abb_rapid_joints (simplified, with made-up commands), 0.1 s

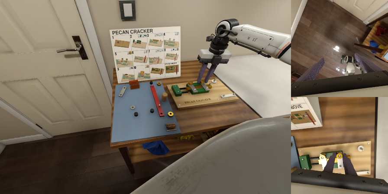R joints 103 81 -101 80 -88 92 -148, 417 -571 59, 0 0 -100, -55 -83 0, 30. L joints 146 73 -123 117 113 -102 62, 347 349 190, 0 0 -100, 33 -94 0, 128. Torso joints 320. Base. Head -29 46. Camera 140 -40 440, 61 -34 -72, -49 -87 0
T_ROB_R: MoveAbsJ [102.6,80.9,-100.5,79.7,-88.4,92.2,-147.6], v10, fine, tool0;
T_ROB_R: g_MoveTo 30.0;
T_ROB_L: MoveAbsJ [146.3,73.1,-122.8,117.5,113.1,-102.1,61.9], v10, fine, tool0;
T_ROB_L: g_MoveTo 128.0;
Set_torso [320.0];
Set_base [0.0,0.0,0.0];
Set_head [-29.5,45.9];

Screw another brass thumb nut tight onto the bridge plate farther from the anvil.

T_ROB_R: g_MoveTo 10.0;
